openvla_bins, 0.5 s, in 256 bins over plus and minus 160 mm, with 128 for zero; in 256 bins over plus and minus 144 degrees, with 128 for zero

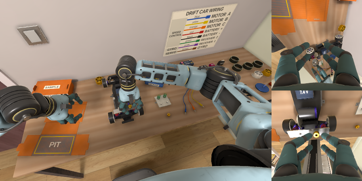R -23 83 585, 4 73 68, 98 -18 13, 22, tips 18 -19 130, 19 19 131, -19 20 131, -19 -19 131. L -246 76 511, 14 20 97, -5 -98 20, 36, tips 19 26 131, 19 -26 131, -19 -26 132, -19 26 131. Base. Head -17 53. Camera 655, 0 -60 -80

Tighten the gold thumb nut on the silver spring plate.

136 118 135 128 94 84 50 128 128 128 128 128 128 128 128 128 128 128 128 128 128 128 128 128 128 83 128 128 128 128 128 128 128 128 128 128 128 128 128 128 128 128 128
